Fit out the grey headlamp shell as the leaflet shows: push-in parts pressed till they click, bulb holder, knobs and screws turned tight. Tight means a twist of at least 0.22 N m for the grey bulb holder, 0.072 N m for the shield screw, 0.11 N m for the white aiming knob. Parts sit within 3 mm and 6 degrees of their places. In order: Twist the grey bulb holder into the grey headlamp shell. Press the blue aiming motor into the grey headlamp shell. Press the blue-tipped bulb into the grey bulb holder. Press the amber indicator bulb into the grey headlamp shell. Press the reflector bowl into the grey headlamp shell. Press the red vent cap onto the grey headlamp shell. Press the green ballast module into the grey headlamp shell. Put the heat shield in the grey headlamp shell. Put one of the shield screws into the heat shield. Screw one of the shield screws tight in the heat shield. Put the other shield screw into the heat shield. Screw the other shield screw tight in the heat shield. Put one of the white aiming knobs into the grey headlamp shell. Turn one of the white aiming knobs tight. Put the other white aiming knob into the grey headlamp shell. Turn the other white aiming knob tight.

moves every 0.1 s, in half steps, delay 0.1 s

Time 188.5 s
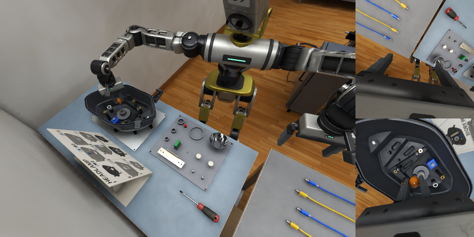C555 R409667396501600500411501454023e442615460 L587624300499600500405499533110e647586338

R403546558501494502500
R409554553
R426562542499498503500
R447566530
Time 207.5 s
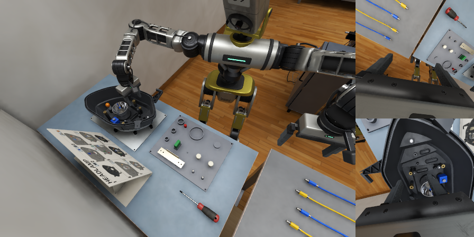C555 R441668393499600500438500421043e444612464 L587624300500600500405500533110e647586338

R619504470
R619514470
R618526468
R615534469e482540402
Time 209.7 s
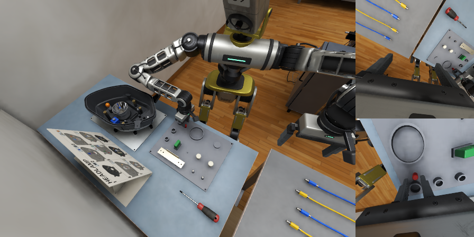C555 R501705377500600501438501422030e444644421 L587624300500600500405500533110e647586338

R500524500
R500518500
R500512500
hold
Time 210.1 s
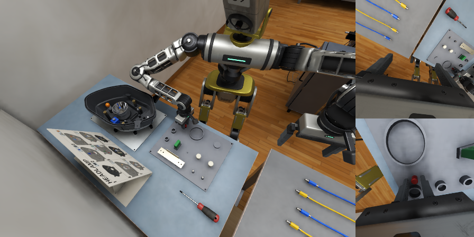C555 R501710377500600501438501422030e444646421 L587624300500600500405500533110e647586338

hold
R500500500500500500470
hold
hold
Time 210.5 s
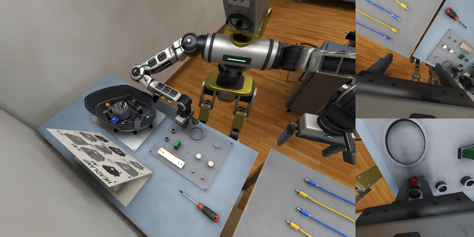C555 R501710377500600501438501422016e444646421 L587624300500600500405500533110e647586338

hold
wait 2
R500490500
R498476501
R496450500
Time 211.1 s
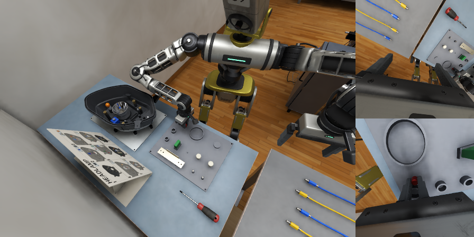C555 R501708377500600501438501422016e444645421 L587624300500600500405500533110e647586338

R491428499
R474406500
R455394501
R434396501
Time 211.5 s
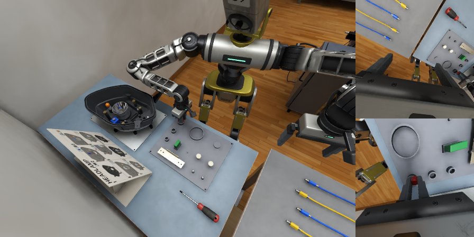C555 R495688377500600500438500422016e440635424 L587624300500600500405500533110e647586338

R416406501
R402422503
R391440503
R382460502
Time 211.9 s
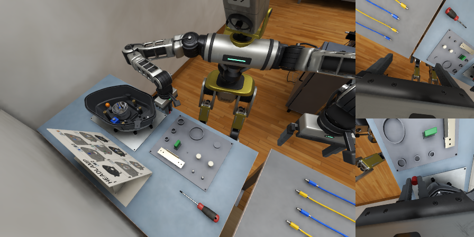C555 R474671378500600500438501421016e438623440 L587624300500600500405499533110e647586338

R380480503
R396510503
R421536501
R455542501
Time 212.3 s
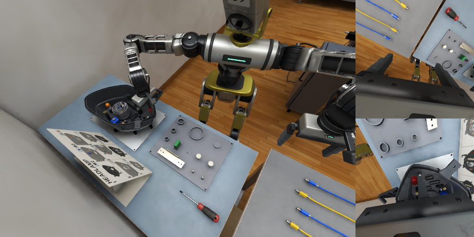C555 R452672378501600501438501421016e439620449 L587624300500600500405500533110e647586338

R485536500
R497524499
R500514500
R500508500
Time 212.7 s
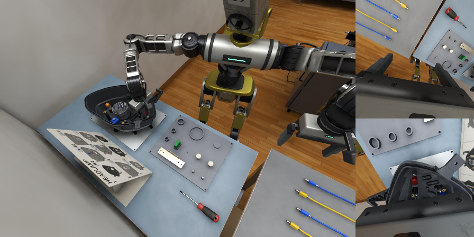C555 R450677378500600501438500421016e439621449 L587624300500600500405500533110e647586338

hold
hold
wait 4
R500502500
R503506501
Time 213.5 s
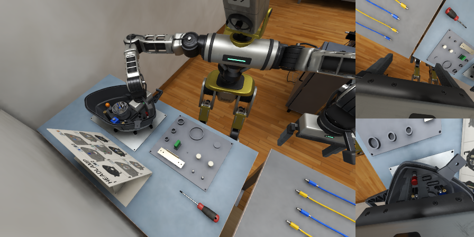C555 R450678378500600501438500421016e439621449 L587624300500600500405500533110e647586338

R503510501
R500510500
R500510500
R500510500
